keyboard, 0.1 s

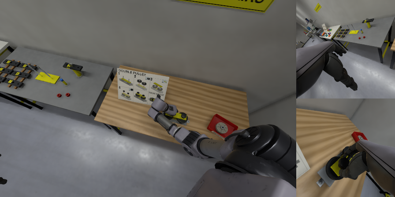R 170 914 332, 0 100 -1, 100 0 4, 39, tips 15 21 124, 23 76 126, 5 74 125, -12 43 56, -28 40 51. L -606 570 -39, 0 100 0, 69 0 -73, 96, tips 15 12 123, 26 -105 124, 5 -106 125, -16 -106 122, -40 -102 103. Base. Camera 1883, 0 90 44, 100 0 0

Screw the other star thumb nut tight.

R> q12 z13 middle 0 1 0 ring 0 -1 2
